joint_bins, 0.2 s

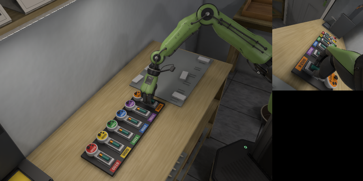R joints -43 133 89 26 103, 543 -383 50, -2 -5 -100, 81 59 -5, 18, tips 15 30 124, 23 64 125, 7 63 125, -10 40 65. Torso joints 494. Base. Camera 878 373 918, -23 -68 -70, -93 37 -5

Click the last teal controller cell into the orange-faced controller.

132 124 124 139 127 49 128 128 128 128 128 128 128 128 128 128 128 129 128 128 128 128
